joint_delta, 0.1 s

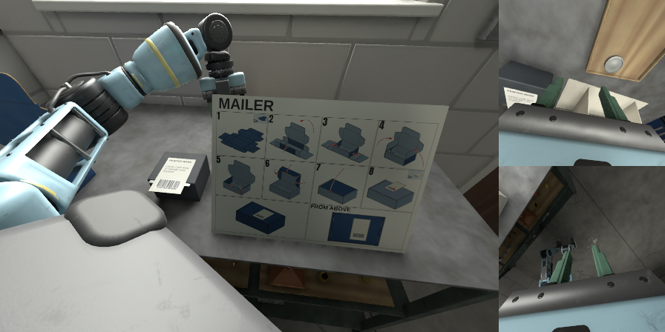R joints 125 71 -63 124 112 -116 59, 366 -336 215, 0 0 -100, 0 -100 0, 38. L joints 111 56 -64 78 98 -109 68, 542 387 129, -11 -25 -96, 68 -72 11, 68. Torso joints 380. Base. Head 37 44. Camera 189 50 425, 57 43 -70, 61 -80 0

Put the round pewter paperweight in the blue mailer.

R500500500500500500500500 L536388460340475501527500 B500500500
